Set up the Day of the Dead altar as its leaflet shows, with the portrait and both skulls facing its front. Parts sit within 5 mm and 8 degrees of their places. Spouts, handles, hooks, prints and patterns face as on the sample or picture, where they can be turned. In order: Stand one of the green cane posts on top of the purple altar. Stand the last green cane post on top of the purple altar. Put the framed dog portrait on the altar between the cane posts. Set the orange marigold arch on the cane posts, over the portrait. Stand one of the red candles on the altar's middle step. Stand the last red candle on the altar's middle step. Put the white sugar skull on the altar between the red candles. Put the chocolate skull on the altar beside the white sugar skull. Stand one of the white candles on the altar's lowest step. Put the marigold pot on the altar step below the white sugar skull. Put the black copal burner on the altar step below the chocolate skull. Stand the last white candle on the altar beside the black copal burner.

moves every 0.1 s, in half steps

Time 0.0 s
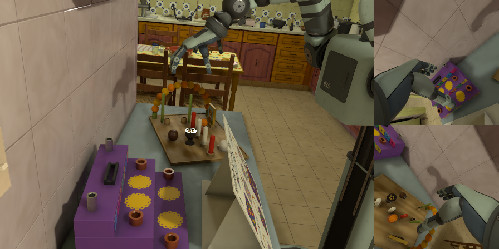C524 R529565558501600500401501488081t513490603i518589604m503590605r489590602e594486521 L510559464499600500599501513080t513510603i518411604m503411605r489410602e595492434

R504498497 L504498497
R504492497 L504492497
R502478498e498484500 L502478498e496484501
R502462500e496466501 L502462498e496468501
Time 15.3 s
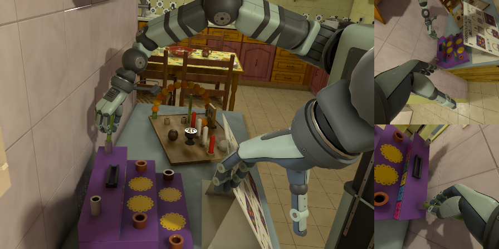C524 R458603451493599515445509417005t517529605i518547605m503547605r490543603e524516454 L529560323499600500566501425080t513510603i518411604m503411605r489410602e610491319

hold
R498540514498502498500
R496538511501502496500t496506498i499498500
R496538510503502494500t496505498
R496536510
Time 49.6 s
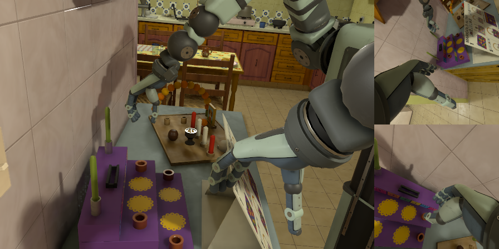C524 R483584434507599485405511529036t513514605i518563605m503564605r489564603e553482439 L528560324500600500566500425080t513510603i518411604m503411605r489410602e610491319

R533514581495538503500
R533514581497538504500
R533514581497536504500
R531514578497536504500
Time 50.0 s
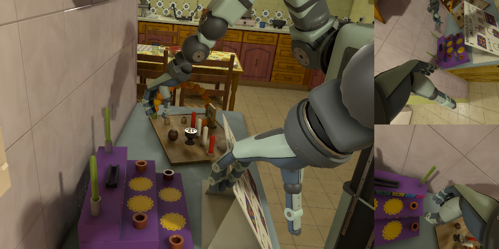C524 R490588451500598482417510555036t513514605i518563605m503564605r489564603e553480442 L528560324500600500566500425080t513510603i518411604m503411605r489410602e610491319

R533514579497536504500
R533514579497536504500
R533516579497536506500
R533516581497538506500
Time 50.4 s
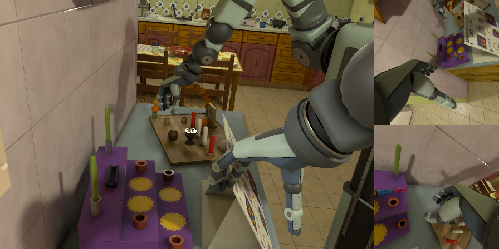C524 R497591469491598481435509576036t513514605i518563605m503564605r489564603e551480446 L528560324500600500566500425080t513510603i518411604m503411605r489410602e610491319

R533516579499538504500
R533516579499536504500
R534516577499536504500
R532516576499536506500
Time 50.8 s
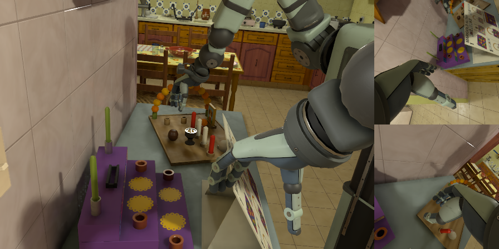C524 R504594486482597484459508591036t513514605i518563605m503564605r489564603e546482451 L528560324500600500566500425080t513510603i518411604m503411605r489410602e610491319

R532518576499536506500
R533518579501536504500
R533516579501536504500
R534518577501538506500
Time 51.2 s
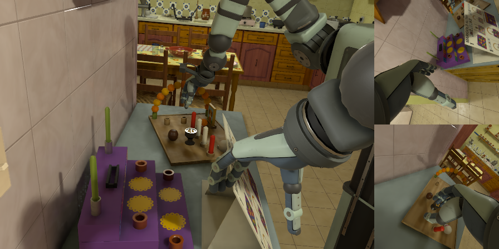C524 R511598503475596490486506599036t513514605i518563605m503564605r489564603e541486459 L528560324500600500566500425080t513510603i518411604m503411605r489410602e610491319

R532518574501536504500
R532518576501536504500
R532518576501538504500
R532518574501536504500
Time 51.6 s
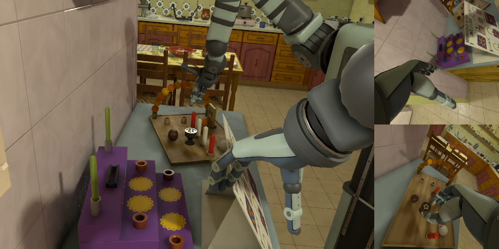C524 R517603521470595500514505599036t513514605i518563605m503564605r489564603e535491467 L528560324500600500566500425080t513510603i518411604m503411605r489410602e610491319

R532518574503536505500
R532520574503536505500
R532520576503538505500
R532520576503538505500
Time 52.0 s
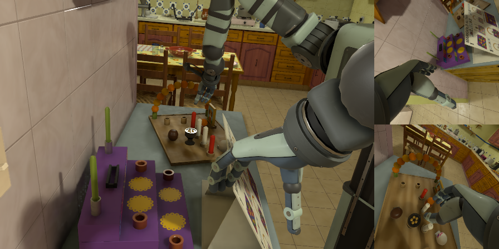C524 R524607538468594511542504591036t513514605i518563605m503564605r489564603e531498478 L528560324500600500566500425080t513510603i518411604m503411605r489410602e610491319

R532520574504536503500
R532520574504536503500
R530520574504536503500
R530522574506536503500
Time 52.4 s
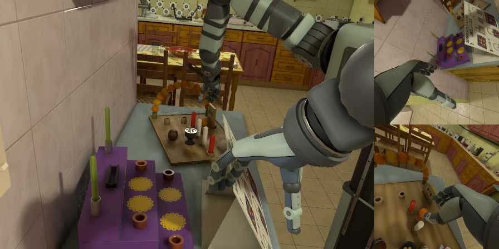C524 R531612555471593522565502576036t513514605i518563605m503564605r489564603e530505489 L528560324500600500566500425080t513510603i518411604m503411605r489410602e610491319

R530524574506536503500
R532524574504538503500
R532524574504538503500
R531526570506534501500
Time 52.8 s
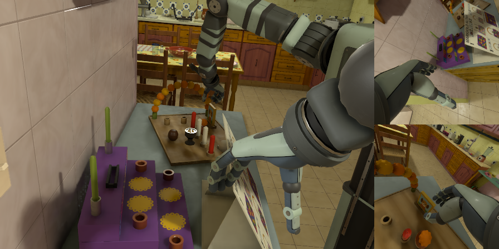C524 R538618572478592533584501554036t513514605i518563605m503564605r489564603e531515501 L528560324500600500566500425080t513510603i518411604m503411605r489410602e610491319

R526528563506530501500
R520526548504524501500
R513520529502516500500
R508512512
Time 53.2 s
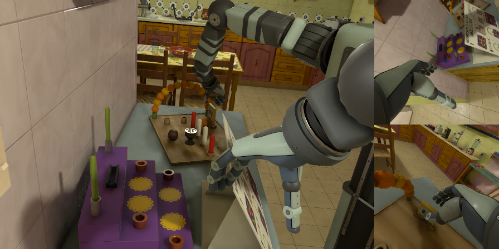C524 R542623582483591538591500540036t513514605i518563605m503564605r489564603e533525509 L528560324500600500566500425080t513510603i518411604m503411605r489410602e610491319

hold
hold
hold
hold
hold
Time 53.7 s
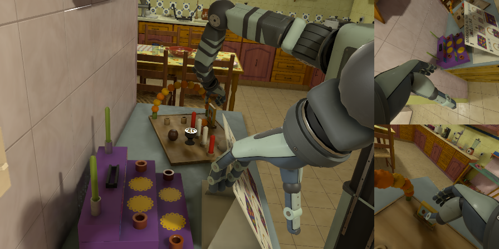C524 R542623582483591538591500541036t513514605i518563605m503564605r489564603e533525510 L528560324500600500566500425080t513510603i518411604m503411605r489410602e610491319

R500498498
hold
R503498496
hold
